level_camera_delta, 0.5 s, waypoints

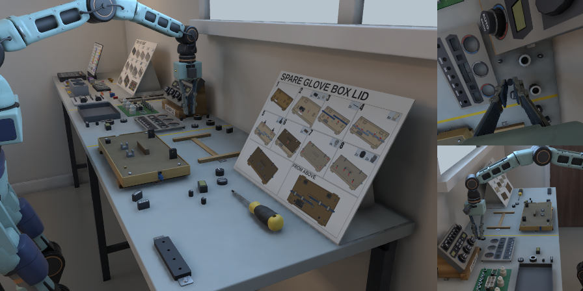R -120 361 1474, 0 100 1, 90 0 44, 15. Base. Camera 422, 0 33 94, 100 1 0

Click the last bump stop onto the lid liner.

R473464384500500500485 B500500500
